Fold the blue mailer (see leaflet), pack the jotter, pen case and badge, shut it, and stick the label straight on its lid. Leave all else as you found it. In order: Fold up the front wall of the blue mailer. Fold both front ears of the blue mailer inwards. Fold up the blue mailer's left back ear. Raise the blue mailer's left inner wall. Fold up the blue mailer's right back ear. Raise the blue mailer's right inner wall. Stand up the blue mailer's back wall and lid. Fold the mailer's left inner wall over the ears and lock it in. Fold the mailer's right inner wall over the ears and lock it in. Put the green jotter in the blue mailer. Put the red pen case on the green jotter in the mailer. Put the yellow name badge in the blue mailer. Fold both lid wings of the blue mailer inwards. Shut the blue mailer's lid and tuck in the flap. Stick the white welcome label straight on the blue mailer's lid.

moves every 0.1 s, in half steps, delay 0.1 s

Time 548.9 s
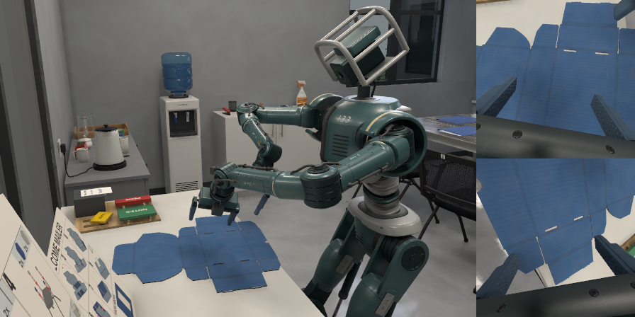C515 R499636596451587490415450482110e509568672 L479633558476584549597517518110e547579481

L535506494500496476500
L525504497500498483500
L512502499500500490500
L504502499
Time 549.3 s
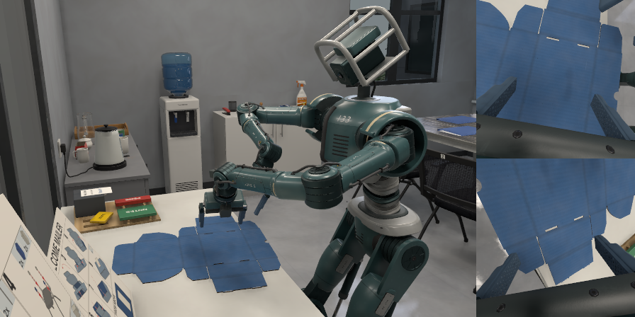C515 R499636596451587490415450482110e509568672 L485635557489586549598501521110e547579481

hold
hold
R503500498500500500460 L496502501500500500480
R517504486500500500460 L475512503
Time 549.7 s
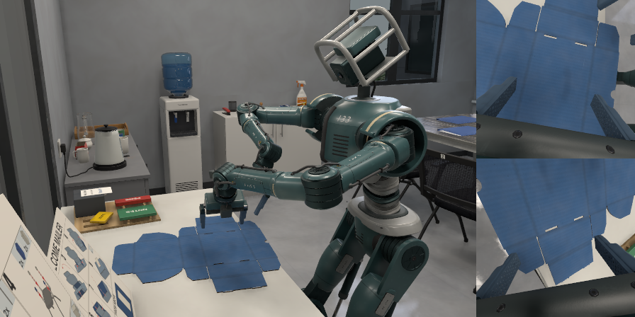C515 R500636596451587490415450482105e509568672 L485635557490587549598500521105e547579481

R537510469500500500460 L451528508
R556516450500500500460 L431554510
R569522438500500500460 L425572509
R569538438500500500462 L447574506
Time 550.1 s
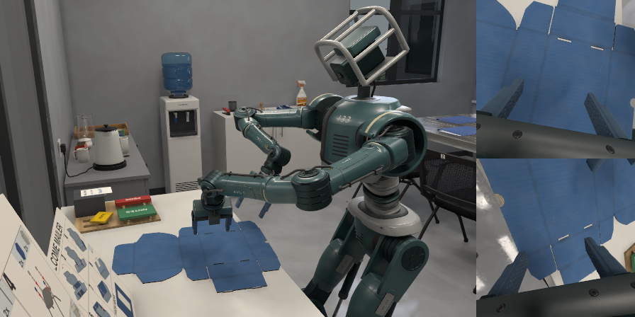C515 R510639587451587490415450482073e505573658 L473645558490587549598499520090e540586492

R560552450 L477562502
R538556470 L494550502
R516548488 L496542505
R503530498e501512492 L497534507498498501500
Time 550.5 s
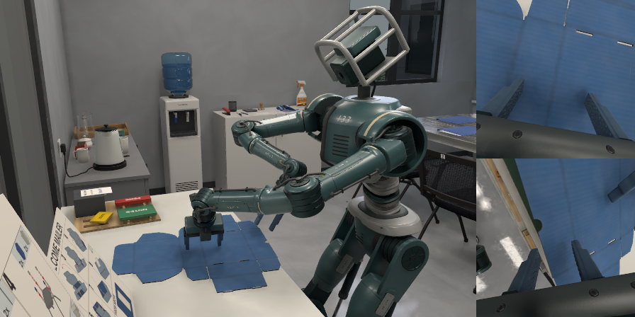C515 R518650580451586490415450482044e505583646 L470656559490586549598500520089e539592497

L501526502
L503526500
hold
hold
hold
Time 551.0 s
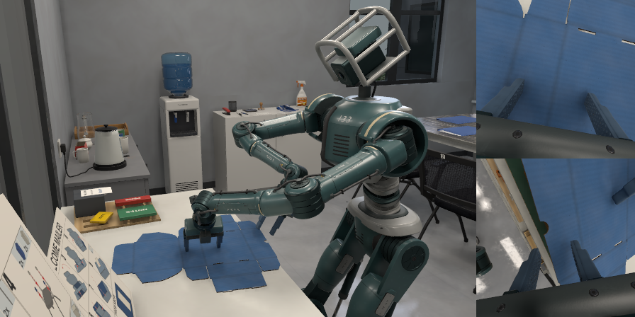C515 R519651580451586490415450482044e505583645 L469656559489586549598500521090e539592498

hold
hold
R496502501
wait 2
R497500500
hold
R497502500
R494512499
R493524500
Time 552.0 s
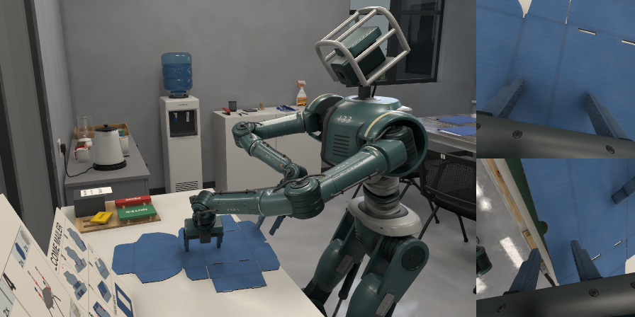C515 R518652580451586490415450482044e505583645 L469656559489586549598500521090e539592498

R491530501
R490528500
R479518495
R471506494
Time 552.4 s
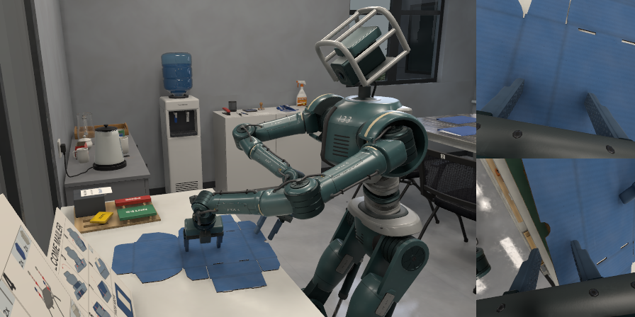C515 R516657580451586490415450482044e505586646 L469656559489586549598500521090e539592498

R475494496500500497500
R486486498501500492500
R492480499504500482500
R489476498506500474500
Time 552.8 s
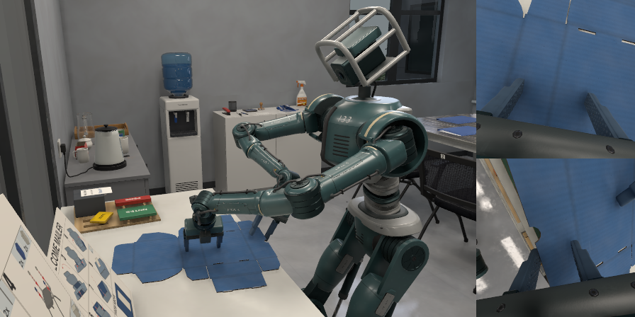C515 R513655579454589490413453481045e505583648 L469656559489586549598500521090e539592498

R486472498507500468500
R482468496506500467500
R474464494505500472500e497462512
R463462492503500480500e497466507
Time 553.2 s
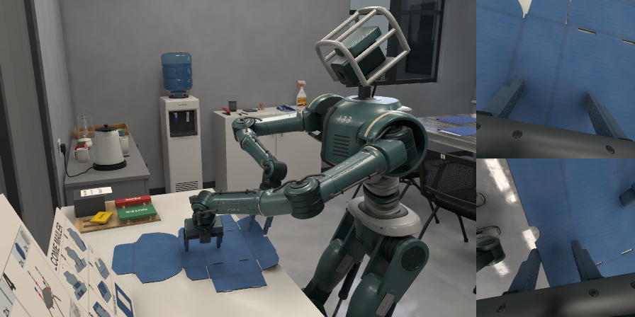C515 R511650579476597495405475479046e504577651 L469656559489586549598500521090e539592498

R450466489502500486500
R444474486502500489500
R436486487501500492500
R438498485501500492500
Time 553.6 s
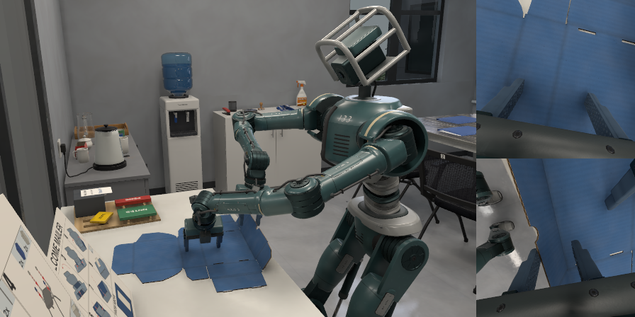C515 R503643577487599497403486479046e504573651 L469656559489586549598501521090e539592498

R442506487498500501500
R447512488498500511500
R453520492497500517500
R458526493496502518500
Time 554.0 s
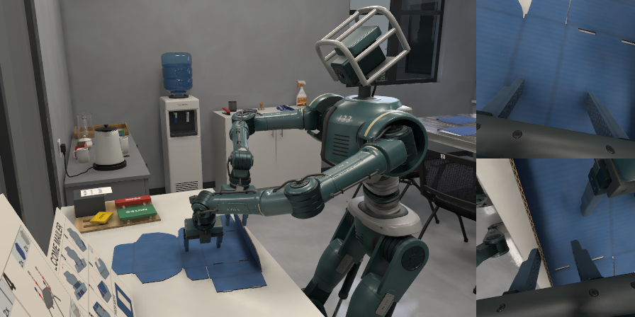C515 R493643574485599497404485479045e504574649 L469656559489586549598501521090e539592498

R469526495496502518500
R480520497497500512500
R492508499
R501498502502500499500
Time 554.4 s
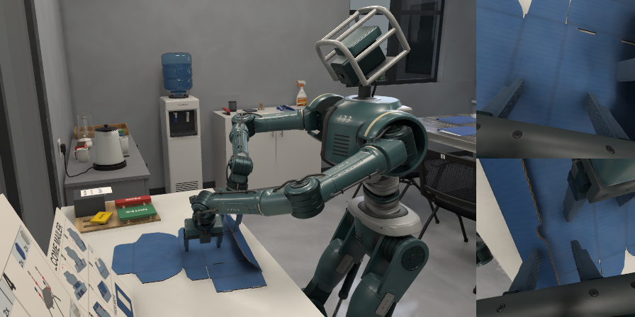C515 R488646574476597494405475480045e504575649 L469656559489586549598501521090e539592498

R521482505503500493500
R537468510502506489500e499478506
R538464519498544487500e500480510 L504516502
R533468528495586486490e502492516 L504504499498496497500
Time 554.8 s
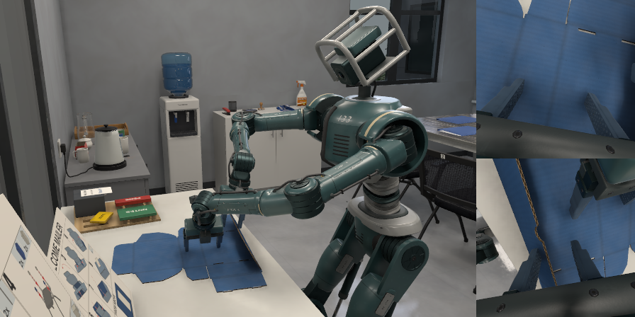C515 R493642575481598496403481483045e504572651 L469656559489586549598501521090e539592498

R527474535493608487500e503500525 L510488490493476490500
R527476537493610487500e504500529 L517468478488452484460e504454465
R527480537495602489500e506502533 L518448470485430479460e502436462
R521484537495592489500e506502533 L522440465484418474460e499430471
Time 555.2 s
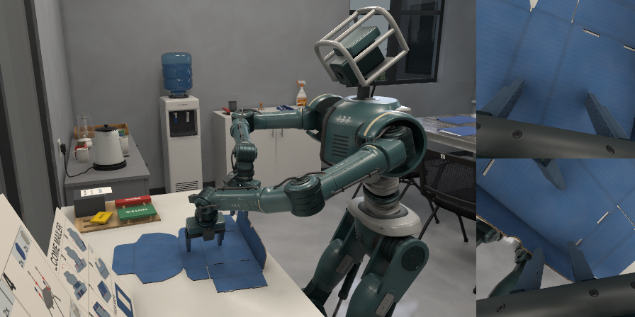C515 R499636582490599502416491554035e505572656 L471651557485590541590495543085e540584492

R515492538495590489500 L527440461481410470460e499430481
R512494541493594490500 L534438458480402468463e497430490
R510498545491600494500 L545444456478396466500e500436493
R506502550485606506500 L563460455477390465500e503448493
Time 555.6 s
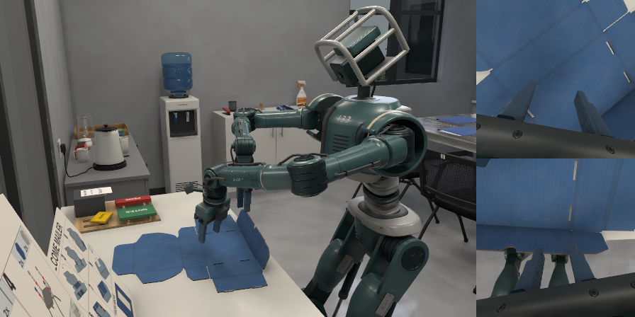C515 R502634590497600500467499594035e507573666 L478639549485597518543490590049e540570489

R503504552481606518500 L579478459482388468500e510464486
R502506550481604521500 L585494461492388486500e528478460
R502506548481600521500 L585504464501392504500e546486440
R500504544483596522500 L582506466507396517500
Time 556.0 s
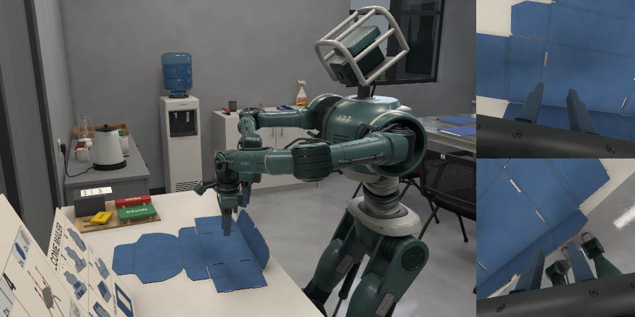C515 R503635601483598493539513591035e514575681 L493635540493600501466496594035e545564481

R501506546483594522500 L582506471510396525500e562530431
R501504539486582518500 L584506470510394527500e570580436
R499504530488564514500 L586508468511392529500e572612449
R500502517491540509500 L574506469510402527500e558596471
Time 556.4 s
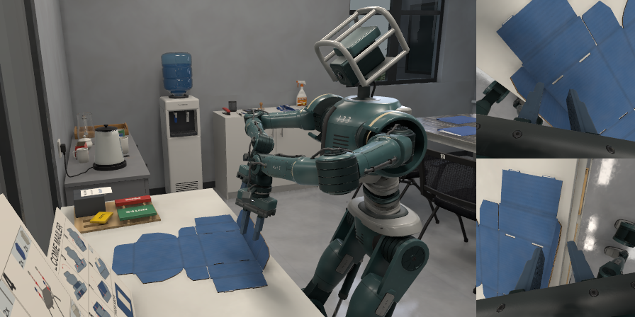C515 R503636609466594497581530550035e518579686 L511636534475597496414480546035e559577469

L557504477508424521500
L532502487504454512500
L514502495501480504500
hold
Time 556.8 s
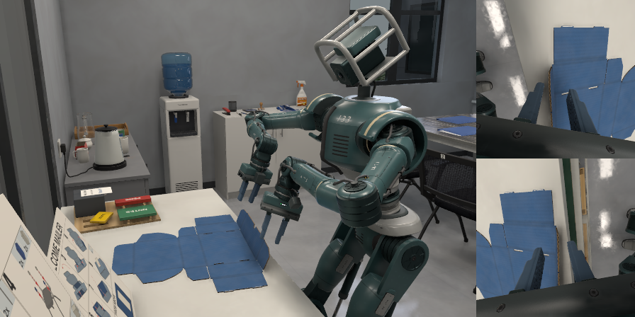C515 R503636611464593499585534539035e518579686 L521636529466593486406466502035e564585467

L500502500
hold
R498500501
R497504500500500500495 L500504500500500500495
R494516499 L497516500
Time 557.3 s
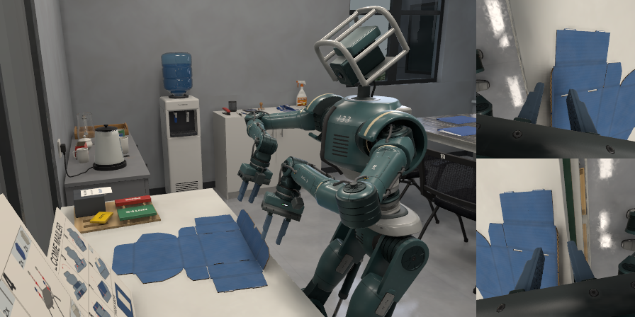C515 R503636611464593499585534540031e518579686 L521637529466593486406466501030e564585467

R489530495 L493532497
R482546496 L487548495500498500500
R479552495501498502470 L482554496500498500470
R483546497 L485546496
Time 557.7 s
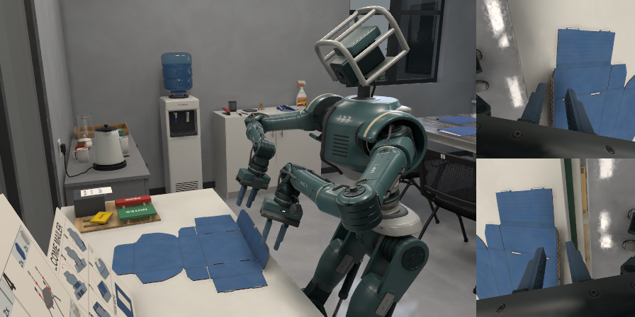C515 R500643610464593499585534540026e518583685 L519644529467593485406466500026e565589468

R489532498 L490532497
R494516499498500501500 L494516499500500503500
R499506498 L497508500
R497506500 L497508500
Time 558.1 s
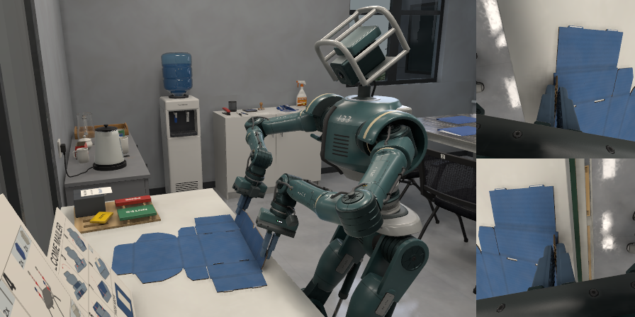C515 R498648609462592498584536540004e518585684 L517648528464592485407464500004e565590468

R494506499 L494508499
R493506497 L494508499
R489504495505492497500 L489506498497508495500
R481500491513472501500 L481502501488530494500e483484504
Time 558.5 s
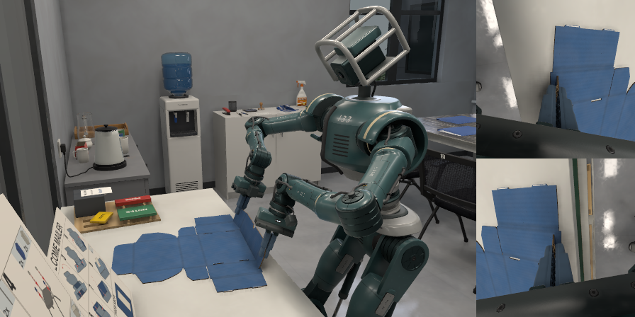C515 R496647609462593498584535542002e518585684 L515648528465592485406465502003e565590468

R476498483520448503500e483478483 L472500503481552494500e479476508
R473496475528426505500e478472476 L465498510473574493500e473470510
R474496467532412507500e477470472 L463496517467588492500
R479496461536404509500e476470466 L464498526463596492500
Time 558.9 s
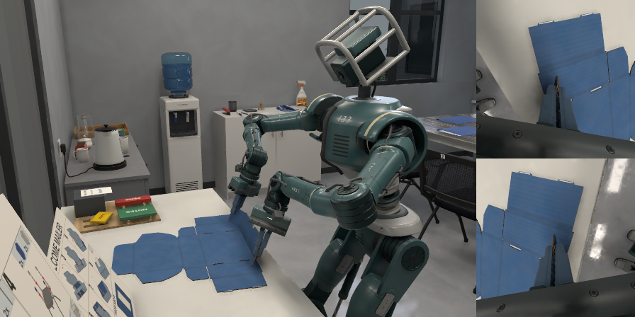C515 R492645605461592496560528575002e514579680 L509646529463592486414471542002e559584470

R486498456536400509500e477474460 L467500533463600492500
R493502453537398508500e477474457 L475504540463602492500
R502506452537396508500e479474456 L483506544461602491500
R513510454537396508500e480474455 L491510546461602491500
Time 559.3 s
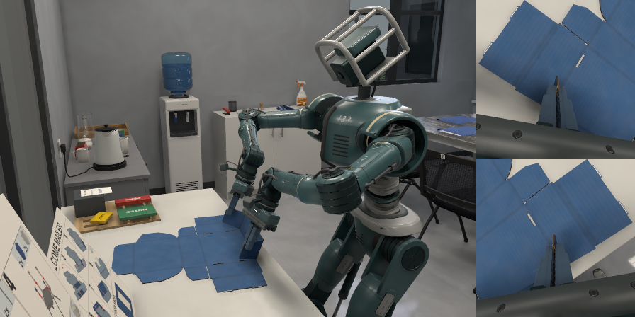C515 R489643596459591492495506600002e509573672 L503644536459591490462493592002e551577475

R520514459536400506500e483472458 L501514546463602490500
R527516466536402506500e485474459 L510518542463598490500
R532518472533406506500e490476465 L517520537466594490500e483486514
R533520481533410506500e492478469 L522522531469588490500e482482523
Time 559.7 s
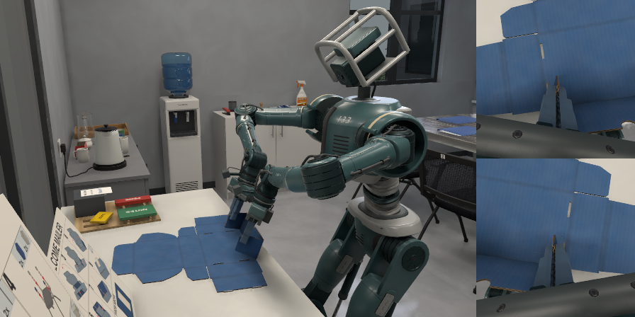C515 R493644587460591487433481572002e506567662 L502644546458591495530519593003e545572481

R533520488531418505500e494480475 L525522524469580490500e480474524
R529520496527432503500e496482483 L526522516474568491500
R524518503521444502500e498484487 L523520508480556492500
R515514507514462500500 L517516500485538493500
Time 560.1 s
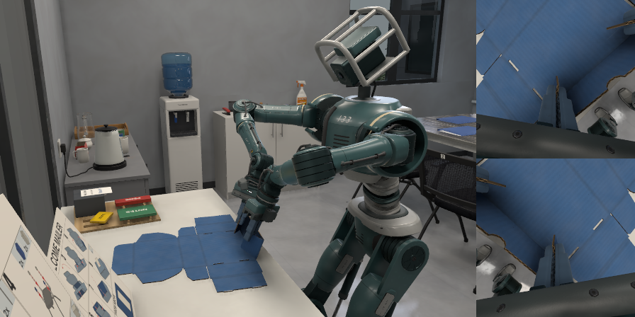C515 R499646583463592485409467524002e505563656 L506646552460592498572533561003e542567486

hold
R497508512498506497500 L502510489500492497500
R486504515489530495500 L494506482510470500500
R475500520480556492500 L486502470520444500500
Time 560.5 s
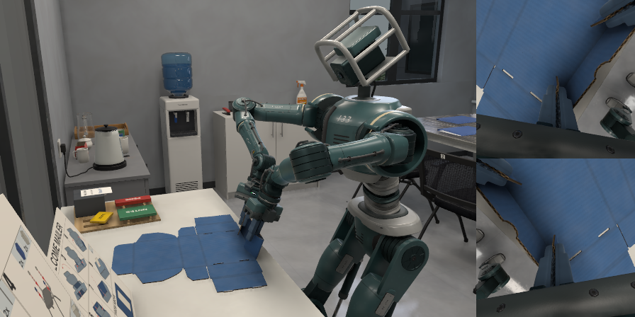C515 R500646583464592485408466518002e505563657 L507646553460592498576534556003e542568486

R465498527471578491500 L480500462528422502500
R464498536469590490500e510528545 L482500454532408504500e526526467
R467500540467594492500 L487502450533406506500
R474502543469588490500 L495504452532412504500
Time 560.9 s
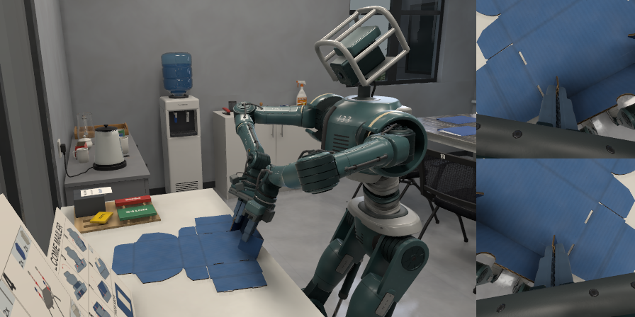C515 R493644586461591487431480570002e507568664 L502644547459591495532520593002e546572480

R482506540473578493500e513524540 L501508457530422503500
R490508534480560492500 L504510465521438502500
R496510525487542495522 L507510475516458501522
R499510516493522497500 L507510485507478500500
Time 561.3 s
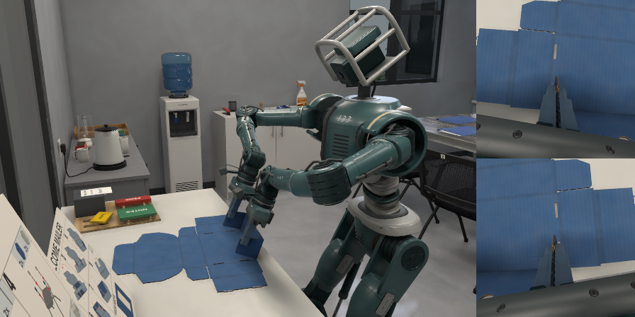C515 R489643593459591490474499596002e509572671 L502644539459591491483502598002e551577476

hold
L499500498500498500500
hold
hold
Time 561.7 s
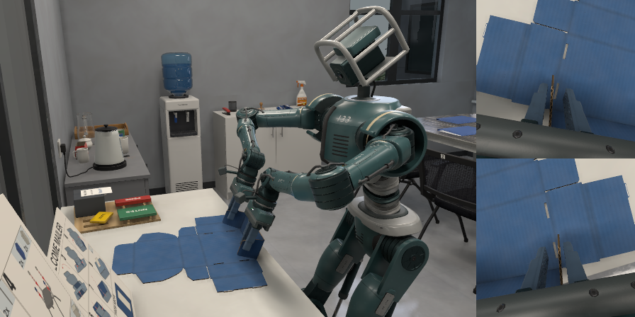C515 R489644594459591491479501598024e509573671 L502645538459591490476500597024e551578475

hold
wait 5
R502500499
R503500500
hold
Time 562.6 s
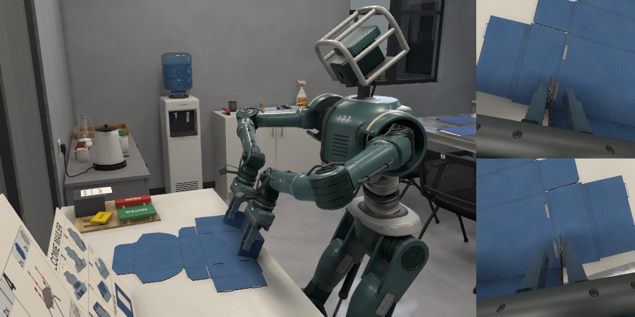C515 R490644594459591491479500598024e509573671 L502645538459591491476500597024e551578476

hold
R500496500 L500496503500500500521
R499470496500500497500 L497472512502502496500
R498444484501500492540 L486448515506502491500
R493448446507500475540 L454446491507502485500e496462498
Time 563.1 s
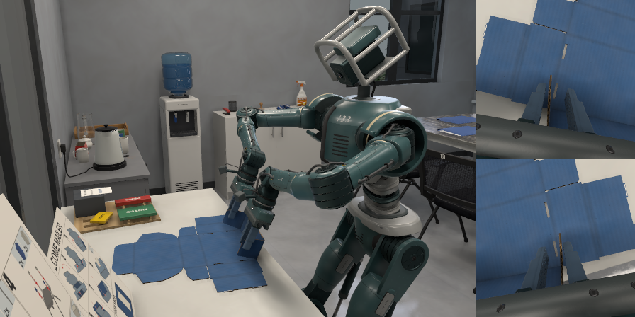C515 R490640594460591491479501598024e509570671 L502641539461592492477499597038e550575476

R491476405510498456540 L421464455509502481500e499470498
R495534400512498445540 L403490427512502479500e504486495
R500584428512498447540 L405516415512502479500
R503596466507498465540 L414548421510502480500
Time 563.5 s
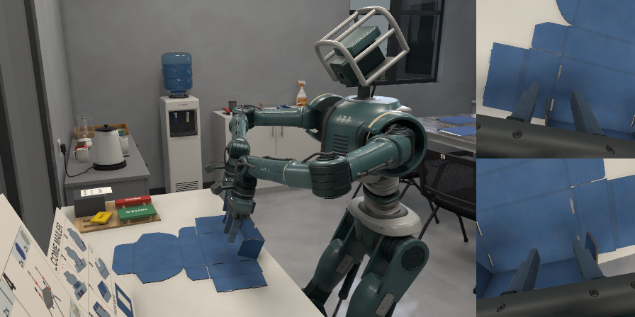C515 R488640577490599498479500598058e504573649 L486636529474597499478495597045e550572476

R502578486502500486538 L427576436509502481500
R502560499e502524486 L453580458507502485500
R501546502e503518493 L477564477505502489500
R501532502 L491538491
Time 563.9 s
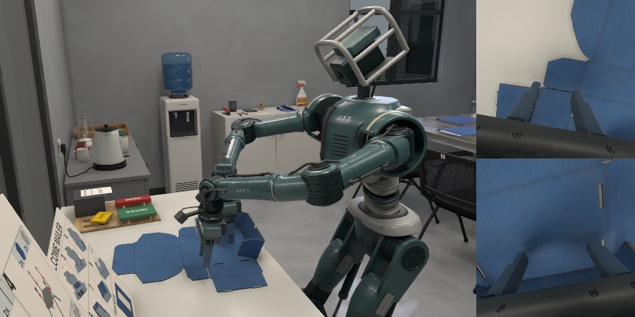C515 R489655574501600500478500598094e504580644 L473649518486599506478491597045e546580482

R500524500 L499516498
R500524500
hold
hold
